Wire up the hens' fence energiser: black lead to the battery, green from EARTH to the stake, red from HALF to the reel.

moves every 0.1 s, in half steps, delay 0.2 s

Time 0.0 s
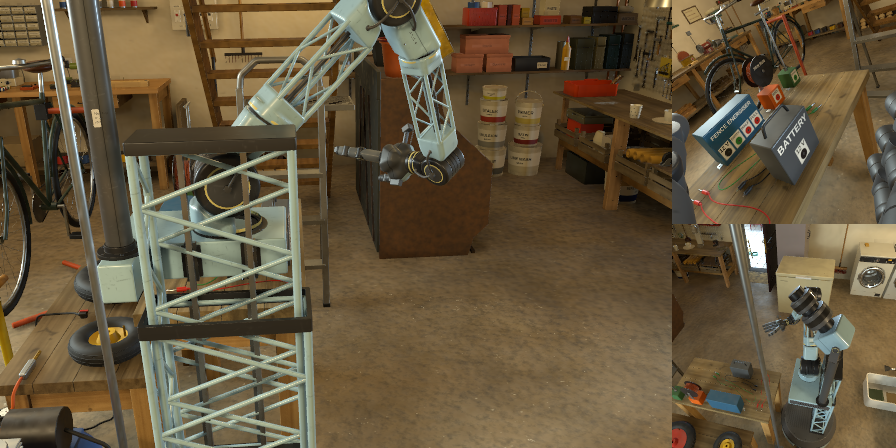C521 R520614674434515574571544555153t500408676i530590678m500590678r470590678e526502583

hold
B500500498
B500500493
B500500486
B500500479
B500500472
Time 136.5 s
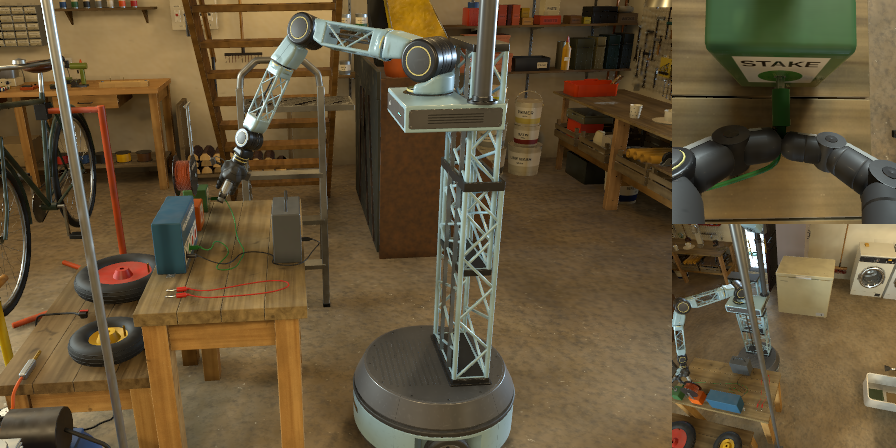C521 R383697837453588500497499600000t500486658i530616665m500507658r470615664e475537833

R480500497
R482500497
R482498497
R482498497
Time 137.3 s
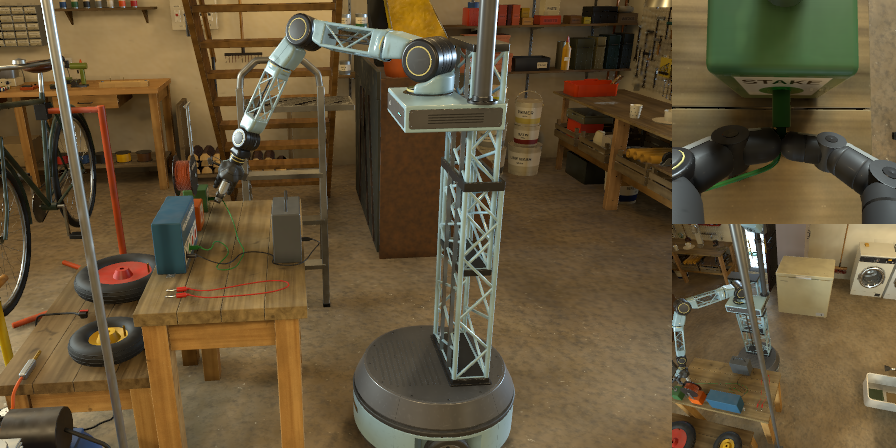C521 R380697837453588500497499600000t500486658i530619662m500507658r470617663e474538831

hold
R477498498502500501500t500506498i500501499m500493499
Rm500492498r500499501
hold
R479498498m500491498r500498501
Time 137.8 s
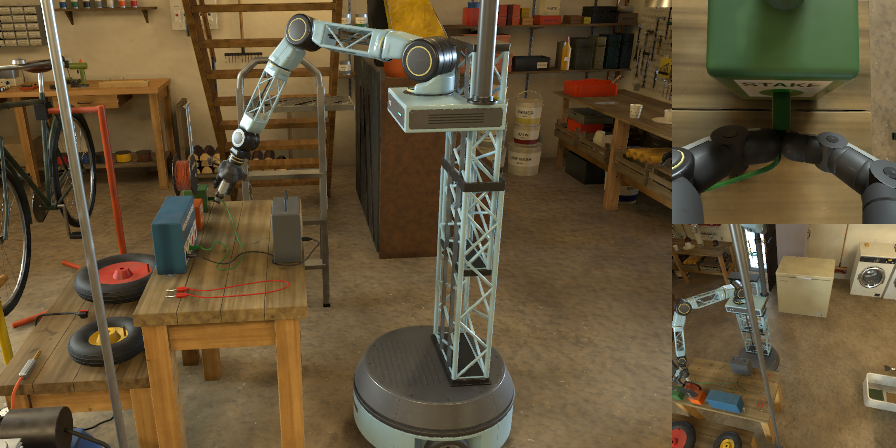C521 R379697837453588500497498600000t500486658i530619662m500508658r470617663e473539831

R490498498t500504498i500504496m500496499r500501499
R501498498t500502499i500505496m500501501r500506495
R504494500t500496500m500508502r500509493
R509488499t500491501m500513502r500507494
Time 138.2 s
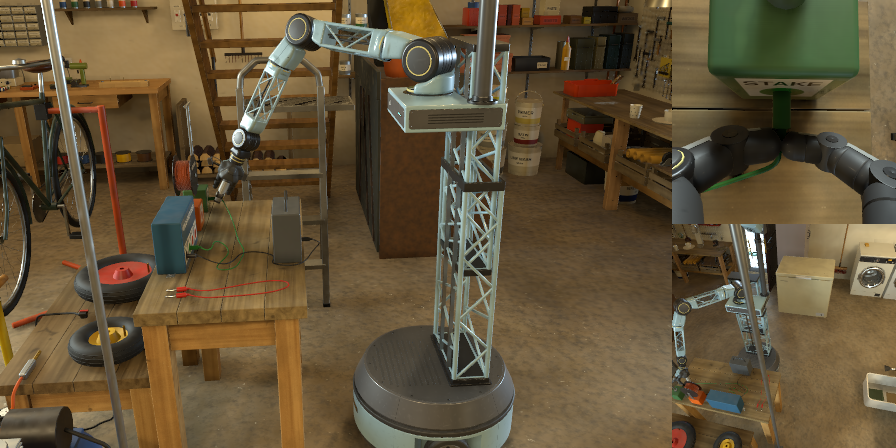C521 R380697837452588500497498600000t500485658i530617664m500508658r470616664e474538831

R517480494t500487500i500505495m500517501
R527474485t500487500m500514501
R532470461502500501500t500488501i500504497m500511500r500501499
R534470438
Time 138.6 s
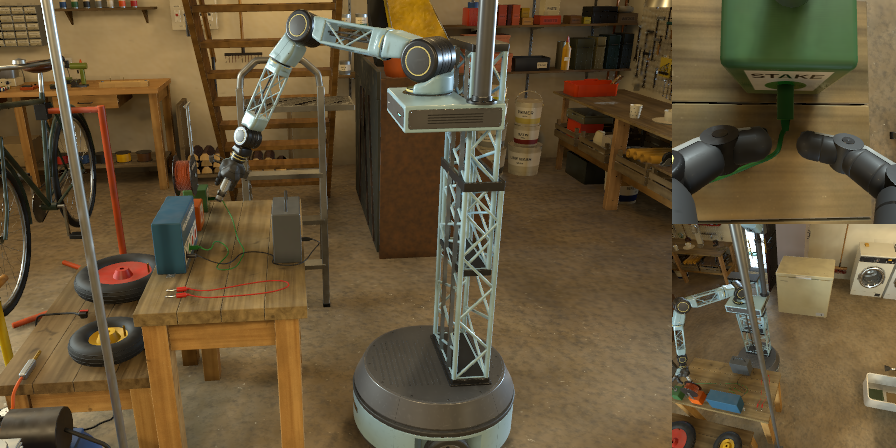C521 R382694836452588501497498600023t500476658i530621660m500522660r470624658e474535831

R534476410501500503500t500496501
R530482394503500503500t500499499
R527484386503500503500
R524486383503498503500t500500499
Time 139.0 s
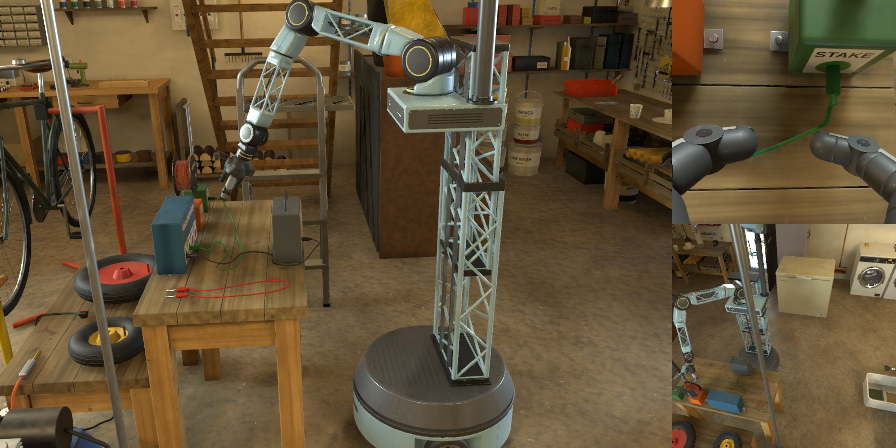C521 R389689822451587502497496600040t500467659i530625657m500530660r470624657e474525828

R518486385
R517490384502500501500
R510492384502500501500
R507494381501498503500
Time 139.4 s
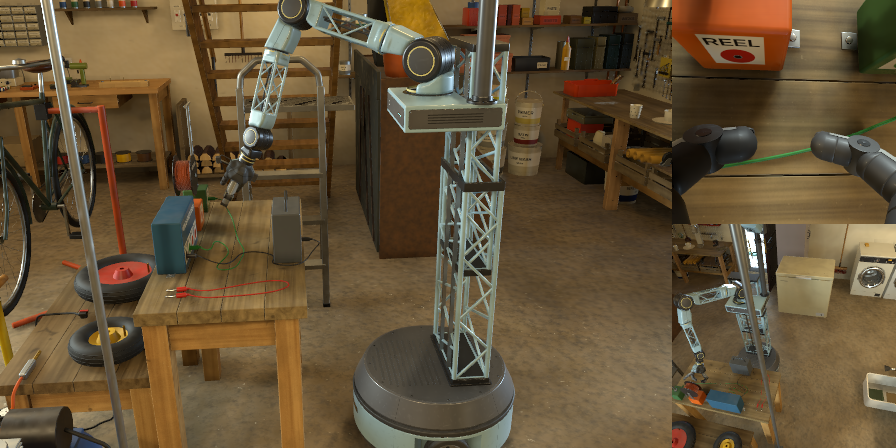C521 R394686798449586503497494600040t500468658i530625656m500531660r470624657e469519815

R507496383501498503500e469492409
R504498384e469494402
R501498380502500501500
R503500381
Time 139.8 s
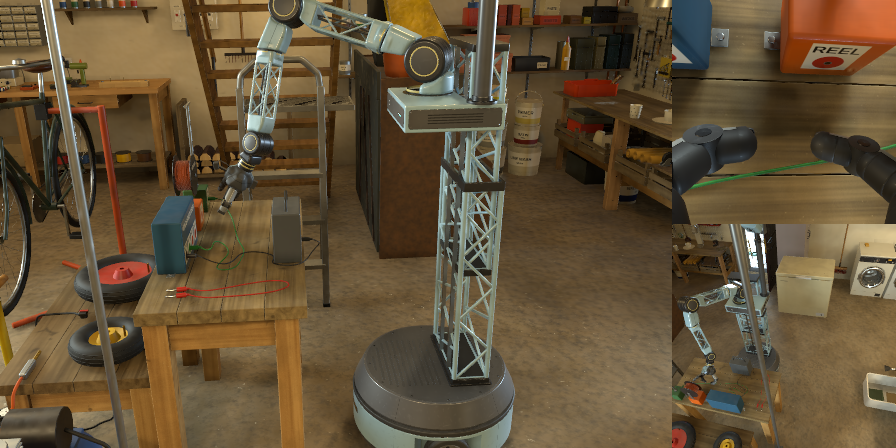C521 R396685773448585504496493600040t500468658i530625656m500531660r470624657e462516798

R507502383
R507504383502498501500
R508504383
R511504382501500503500
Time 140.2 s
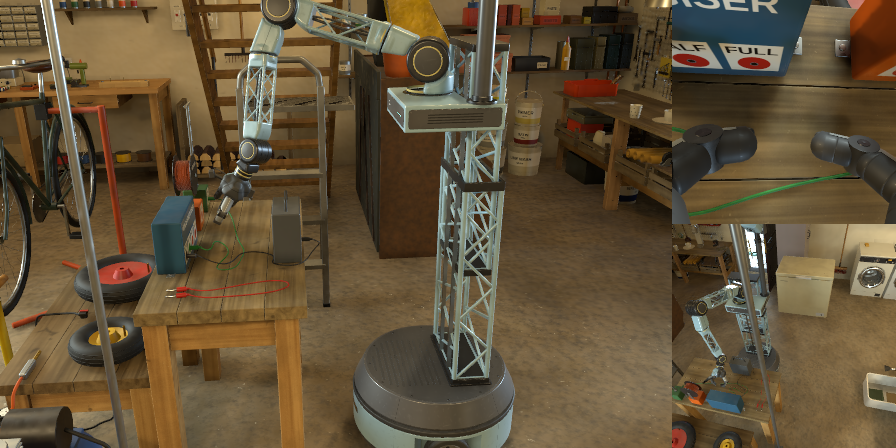C521 R397685749447585504496493600040t500468658i530625656m500531660r470624657e457516777

R510504384
R513506383
R513504383
R515504382501500503500
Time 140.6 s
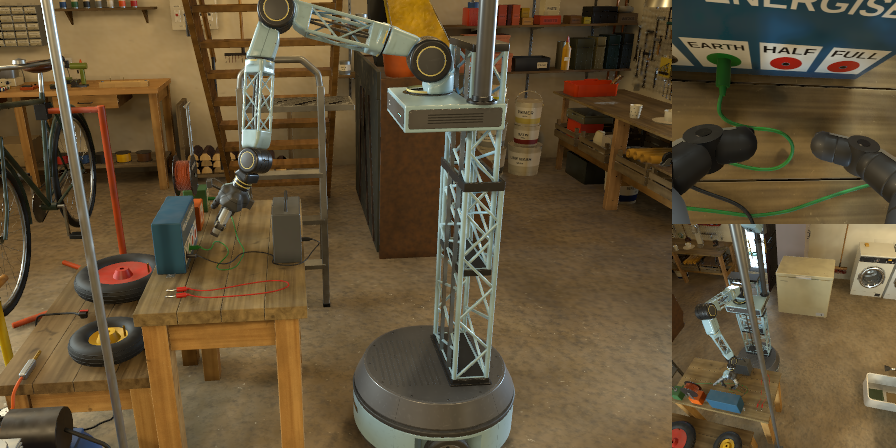C521 R399686725446584505496492600040t500468658i530625656m500531660r470624657e455518757

R515504384
R515508384503500503500
R515508384
R513508383501500503500
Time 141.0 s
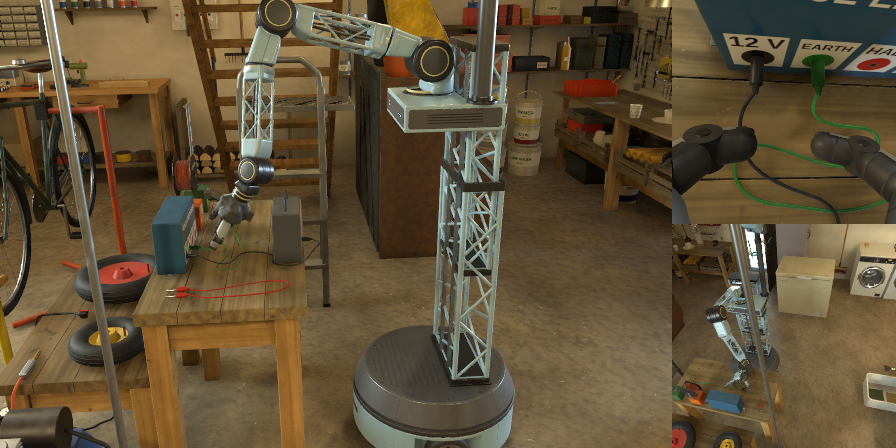C521 R402687700445584506496491600040t500468658i530625656m500531660r470624657e456520737

R506508384503500503500
R501512385503498503500
R491514385503498503500
R478516391502498505500
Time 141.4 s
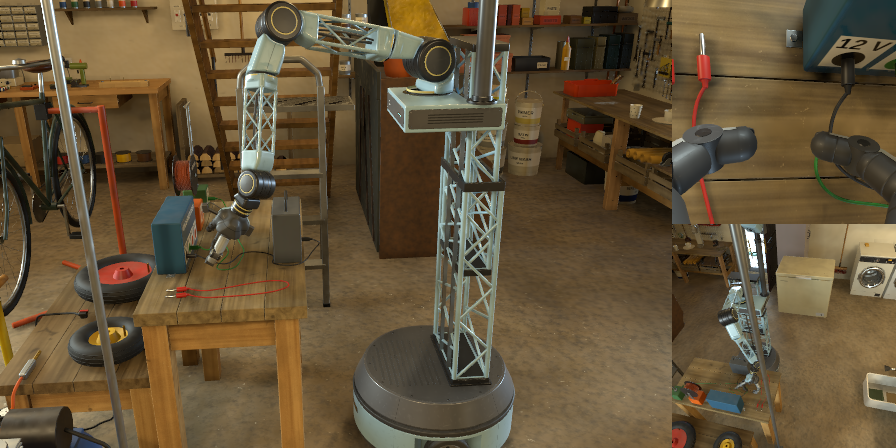C521 R404689676444582507497489599040t500468658i530625656m500531660r470624657e459525718

R465522401502496505500
R458528415502494505500
R460528437500496504500
R468528460500496504500
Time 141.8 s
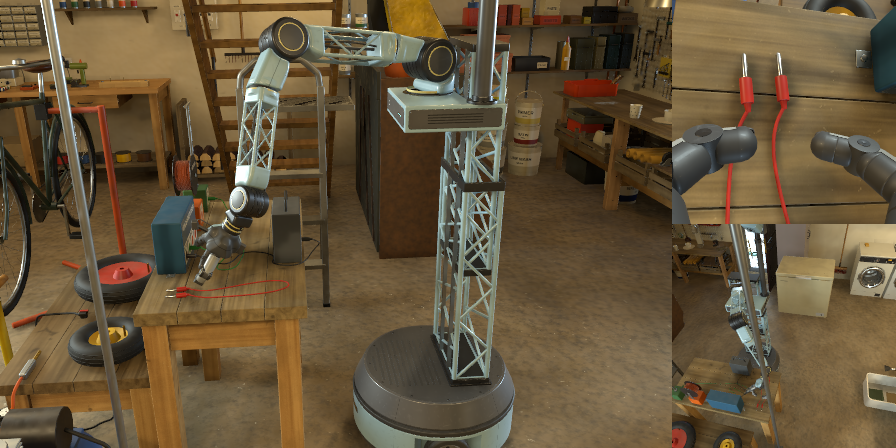C521 R399693654442581508495486599040t500468658i530625656m500531660r470624657e464535703

R482522480
R491516495
R496506500
hold
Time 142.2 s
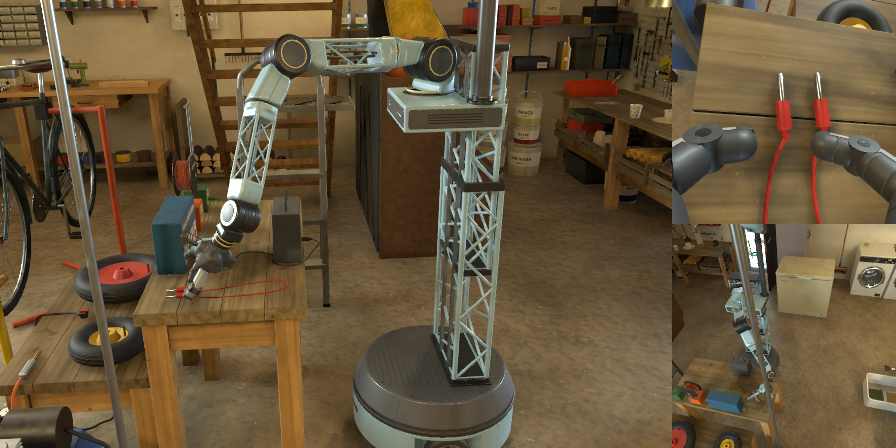C521 R393698646440579508493485599040t500468658i530625656m500531660r470624657e465546697

hold
hold
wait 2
R501498503
hold
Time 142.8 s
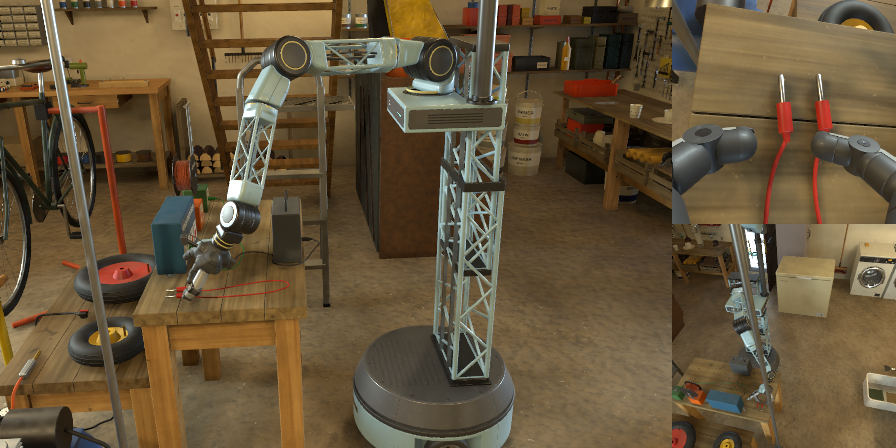C521 R393699646440579507493485599040t500468658i530625656m500531660r470624657e465547697

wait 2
Rt500502500m500498500
R497504501499498502500t500506500m500495500
R493506502499496502500t500509500m500491500
R492508503500496500500t500506500m500495500
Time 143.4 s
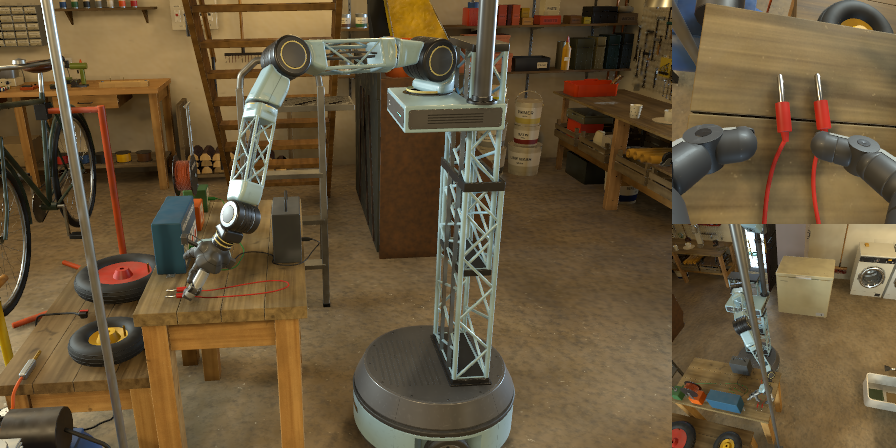C521 R393699646440579507493485599040t500468658i530625656m500530660r470624657e465547697

R492508503500496500500t500502500m500495500
R492508503t500501500m500496500
R490508503500496500500t500501500
R490506503500496500500t500503500
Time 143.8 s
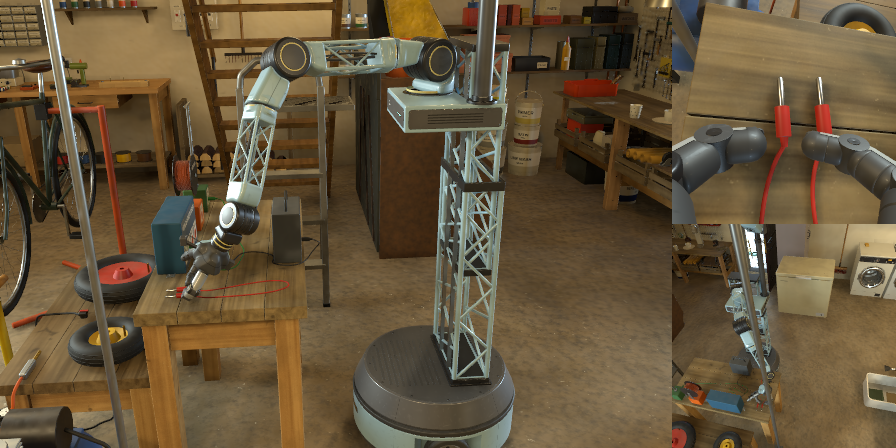C521 R392700647439579506490486598026t500475658i530625656m500523660r470624657e465548698

R492506503498496499500t500501499i500499501m500497499
R495506502t500506497i500494505m500489495r500495504
R497508501t500502500i500500501m500500501r500501500
R500510500t500503499i500499501m500496498r500499502
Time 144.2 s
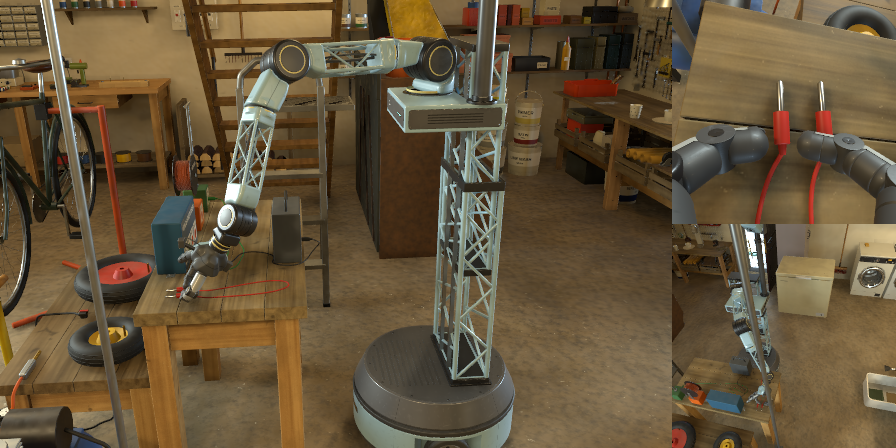C521 R390702647439579504488486598020t500476658i530625656m500520660r470624657e464550699

R502510501t500499501i500503498m500505502r500502498
R502510501
R500510500t500499501m500504502r500502498
R500510500
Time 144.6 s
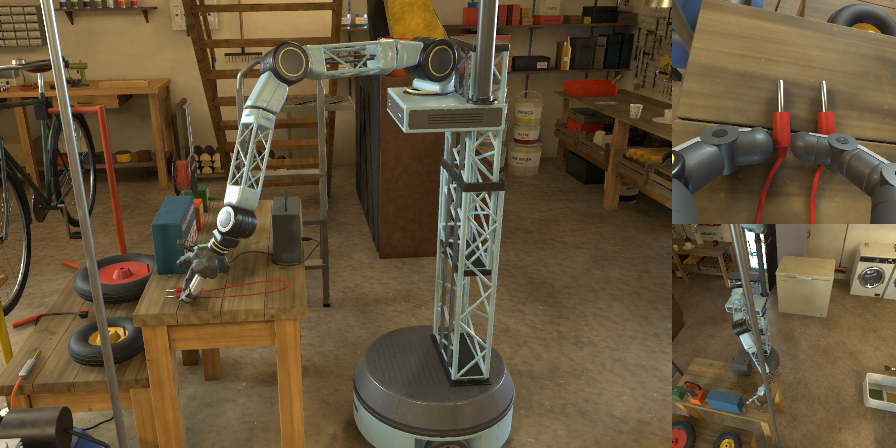C521 R389704647439579503488486598013t500479657i530624658m500515658r470624658e464552699

R500500500
hold
Rt500499502
hold
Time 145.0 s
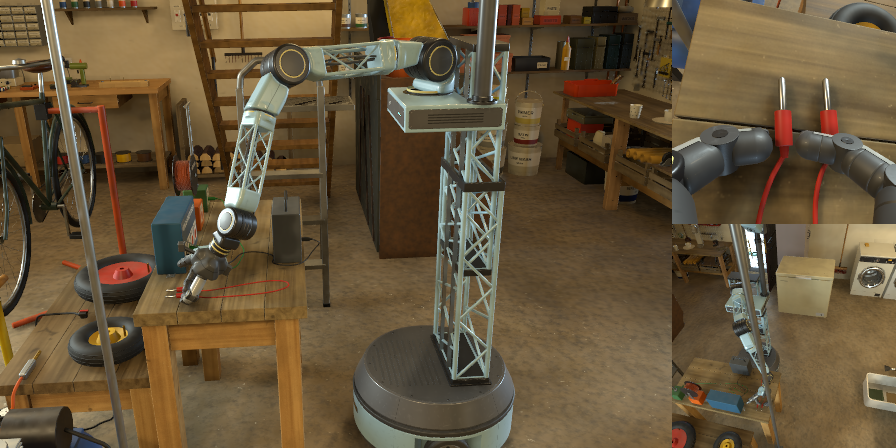C521 R389705647439579503488487598017t500479657i530625657m500519660r470623659e464553699

hold
hold
R499502502
R499504502
R499506502t500498501
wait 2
R499504502502500501500t500503501m500497500r500502498
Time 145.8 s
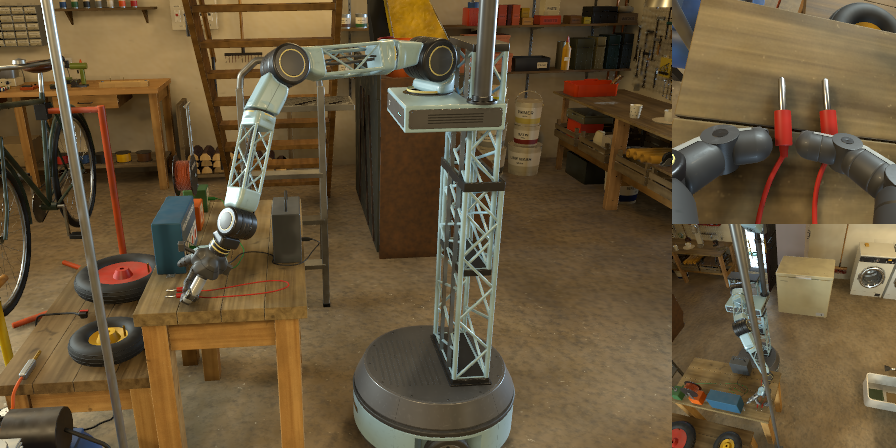C521 R389705647439579503487487598017t500479657i530625657m500519660r470623658e464553699

Rt500504501m500495500
Rm500495500
Rt500504500m500495500r500502498
R499504502m500495500
Rt500503500m500501500
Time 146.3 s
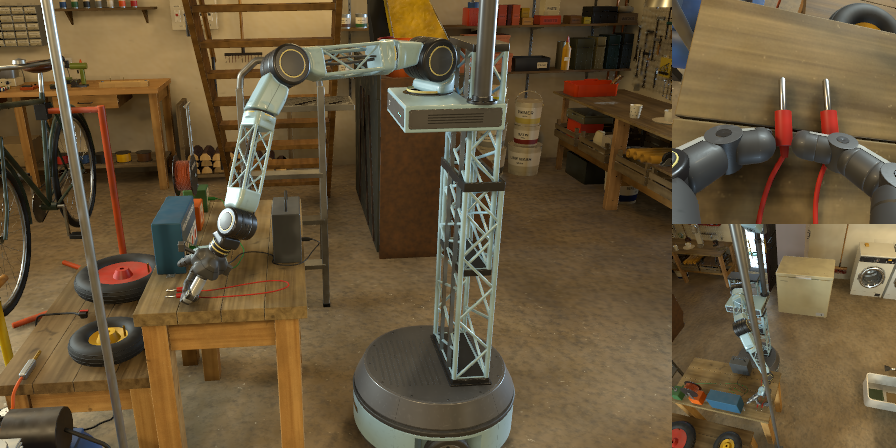C521 R389705647439579503488486598010t500482657i530625657m500515660r470622659e464553699

Rt500505497i500498502m500489494r500501499
Rt500512492i500495505m500478485r500498502
Rt500517488i500492507m500469477r500494505
Ri500492507r500492506
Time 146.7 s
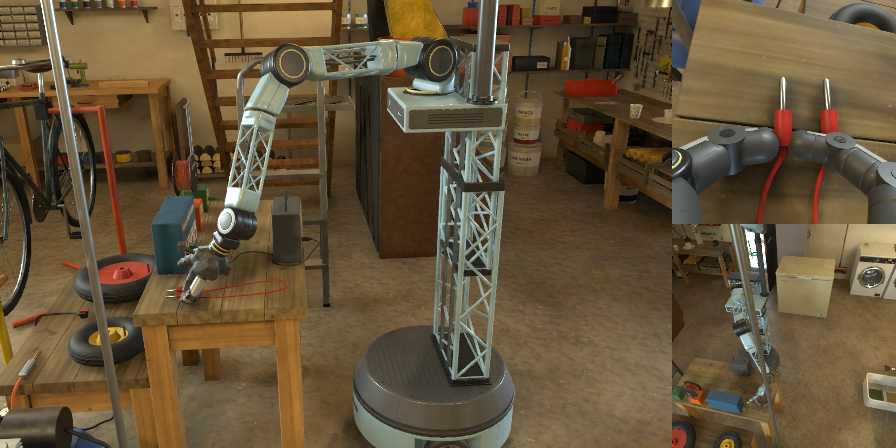C521 R389705647439579503488486598007t500484657i530625657m500514660r470621660e464553699

Rt500519487i500492506m500468477r500492506
Ri500492506r500493505
Ri500493505r500494504
Ri500493505
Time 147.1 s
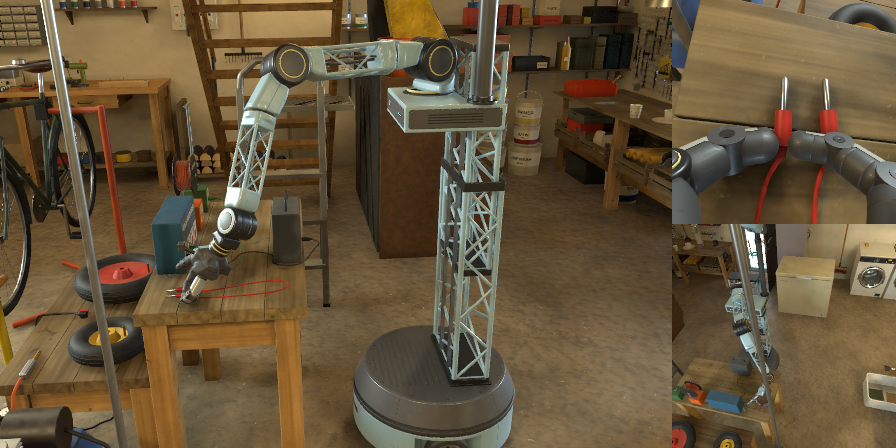C521 R389705647439579504488486598006t500484658i530615665m500513660r470614666e464553699

hold
R500498500i500498501r500496503
R500488500496500500500
R500470500
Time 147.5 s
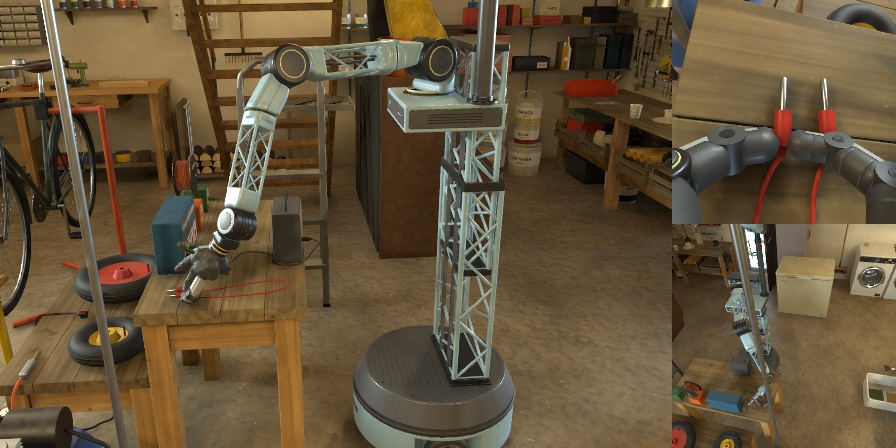C521 R389705648439579505488485598006t500483658i530607671m500513660r470611668e465553698

R499450502496502500500i500498501
R503436503t500517489i500495503m500473481r500499501
R509430504498502499500t500514491i500494504m500477485r500497502
R522434515498504499500t500510493i500494503m500482489
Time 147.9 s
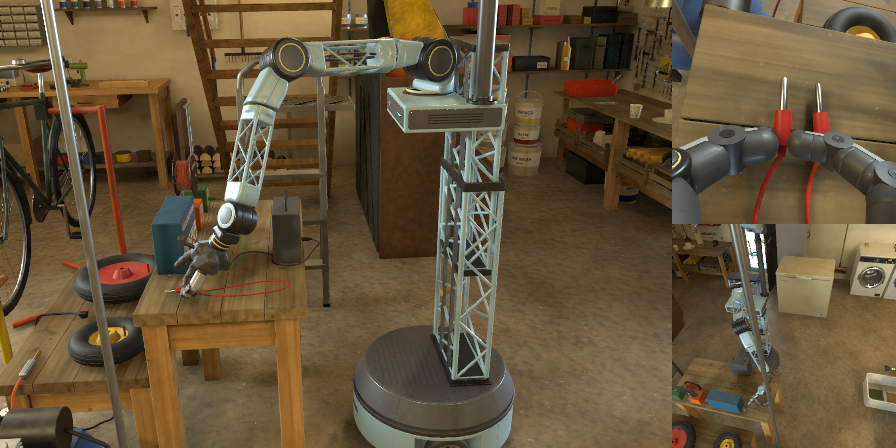C521 R390699648439579504488486598006t500483658i530606671m500513660r470608670e464547699

R535446531496506500500t500511493i500498501m500481489r500499500
R545464551496506500500t500513491i500502499m500478486r500501499
R545480573496506500500t500515490i500500499m500476483
R537490593496506499500t500517489i500501499m500473481r500505497
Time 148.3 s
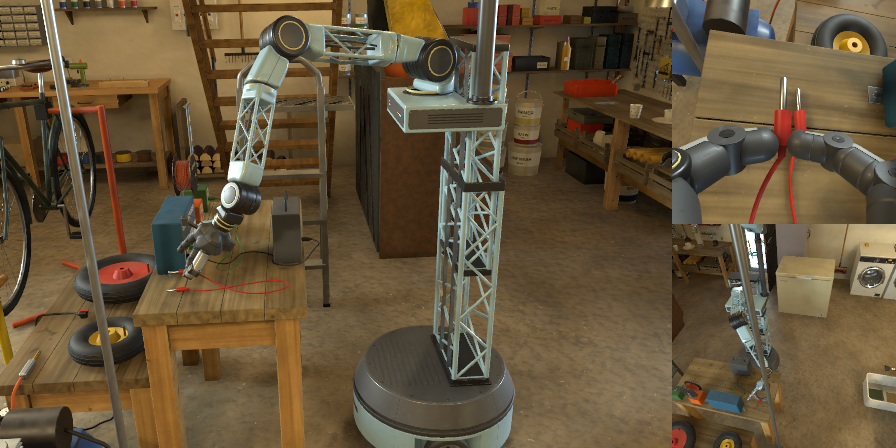C521 R394686651439579503490488599006t500483658i530599675m500513660r470605672e464533703

R526496604496504499500t500519487m500470478
R516496609496502499500t500520486i500497501m500469477
R513496612496502499500t500517489m500473481r500502499
R510494613t500514491i500493503m500477485r500498501
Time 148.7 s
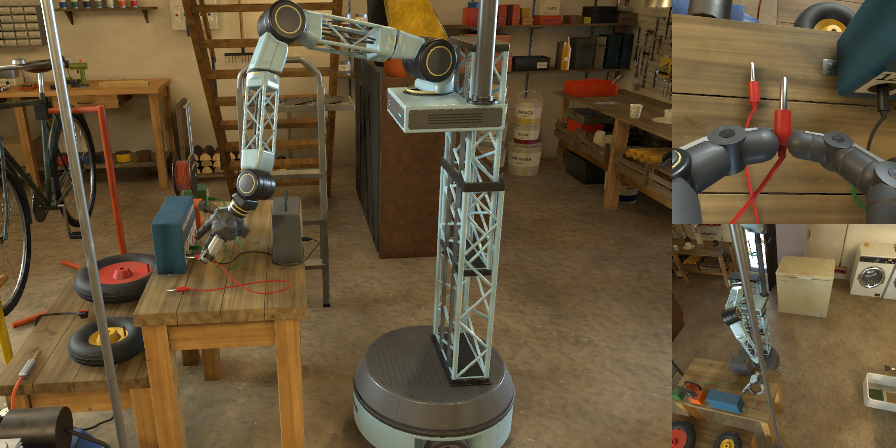C521 R402683668439579503494492599006t500483658i530601674m500513660r470605672e462524714

R508494612498502499500t500511493i500493503m500482489r500497502
R505498609498502499500t500509494m500485491r500499501
R502504608498502499500i500498501
R495514607496502499500r500502499
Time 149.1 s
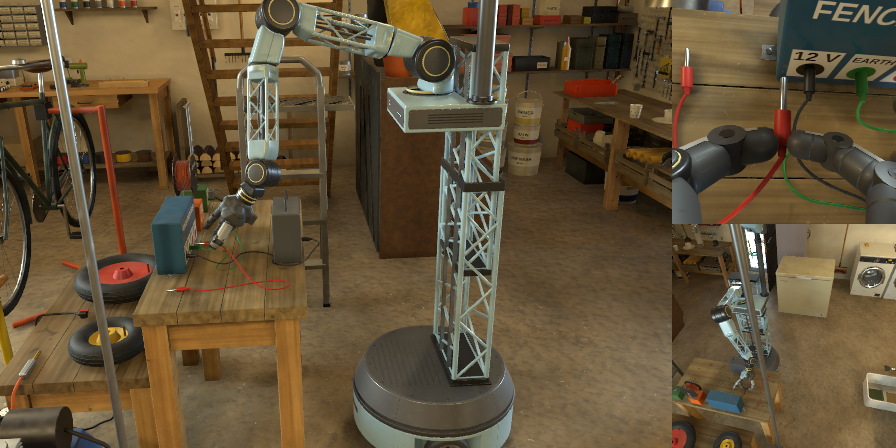C521 R404682691439579502495494600006t500483658i530594677m500513661r470605672e458519731

R487524606496502499500i500502499
R477532598496502499500
R474538584496502499500
R474540563
